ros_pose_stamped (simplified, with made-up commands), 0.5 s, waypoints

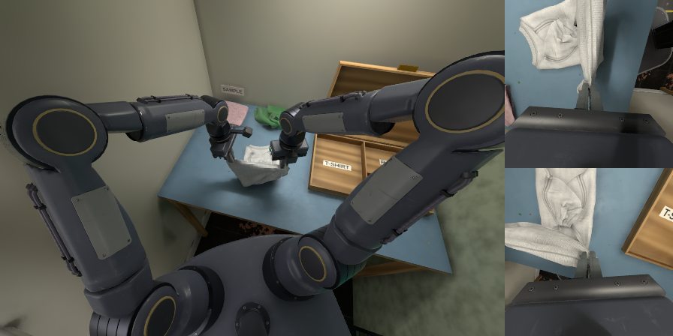R 375 -225 146, 5 -1 -100, -9 -100 0, 3. L 452 -48 143, -3 -13 -99, -87 50 -4, 3. Base. Head -15 57. Camera 40 -19 706, 52 -14 -84, -26 -97 0
right_pose: {position: {x: 0.3754, y: -0.2252, z: 0.1455}, orientation: {x: 0.999, y: -0.046, z: 0.024, w: 0.003}}
right_gripper: {position: 0.0031}
left_pose: {position: {x: 0.4525, y: -0.0482, z: 0.1430}, orientation: {x: 0.499, y: -0.864, z: 0.049, w: 0.046}}
left_gripper: {position: 0.0027}
base: {forward: 0.0000, left: 0.0000, turn_left: 0.000}
head: {pan: -0.261, tilt: 0.995}

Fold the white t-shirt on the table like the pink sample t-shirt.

right_pose: {position: {x: 0.3222, y: -0.1840, z: 0.1323}, orientation: {x: 0.999, y: -0.046, z: 0.000, w: 0.001}}
right_gripper: {position: 0.0012}
left_pose: {position: {x: 0.4079, y: -0.0088, z: 0.1275}, orientation: {x: 0.497, y: -0.867, z: 0.024, w: 0.041}}
left_gripper: {position: 0.0013}
head: {pan: -0.259, tilt: 0.995}
